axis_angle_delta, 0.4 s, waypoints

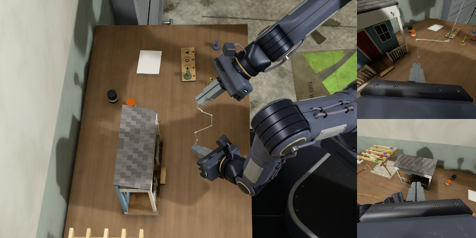R 356 456 256, 29 80 -53, 94 -34 0, 1. L 349 492 51, 89 5 -46, -3 -98 -17, 0. Camera -236 966 1451, 42 -31 -85, -67 -74 -7

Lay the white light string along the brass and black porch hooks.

right position: 6.7 1.4 -6.4; rotation: 0.30 -0.20 -0.93 2.1; gripper: 0.0
left position: -6.1 11.4 6.9; rotation: -0.33 0.15 0.93 26.1
